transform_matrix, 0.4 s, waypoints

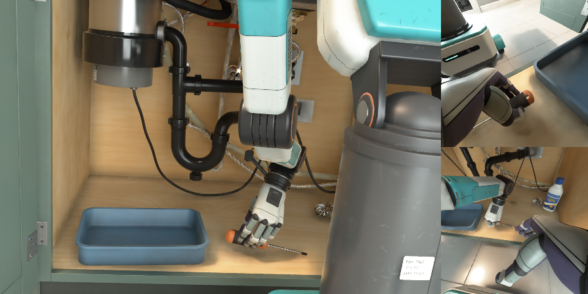R 238 -75 227, -10 61 -79, 96 -15 -24, 93, tips 15 -10 122, 21 103 119, 4 105 123, -13 105 119, -28 102 98. L 438 114 46, 21 39 -90, 98 -13 17, 26, tips 15 -25 122, 21 -65 123, 4 -67 123, -13 -66 120, -28 -62 108. Camera -565 321 530, 96 -13 -26, -11 -99 9
right matrix: 0.261 0.960 -0.099 0.238 0.778 -0.148 0.611 -0.075 0.571 -0.237 -0.786 0.227; gripper: 0.093; thumb: 0.015 -0.010 0.122; index: 0.021 0.103 0.119; middle: 0.004 0.105 0.123; ring: -0.013 0.105 0.119; little: -0.028 0.102 0.098
left matrix: 0.048 0.977 0.206 0.438 0.913 -0.127 0.388 0.114 0.405 0.169 -0.899 0.046; gripper: 0.026; thumb: 0.015 -0.025 0.122; index: 0.021 -0.065 0.123; middle: 0.004 -0.067 0.123; ring: -0.013 -0.066 0.120; little: -0.028 -0.062 0.108

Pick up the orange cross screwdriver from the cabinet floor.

right matrix: 0.260 0.960 -0.100 0.239 0.778 -0.147 0.611 -0.075 0.572 -0.237 -0.785 0.227
left matrix: 0.024 0.981 0.195 0.438 0.914 -0.101 0.393 0.116 0.405 0.169 -0.899 0.025; gripper: 0.011; thumb: 0.016 -0.041 0.117; index: 0.021 -0.057 0.121; middle: 0.004 -0.061 0.121; ring: -0.012 -0.064 0.119
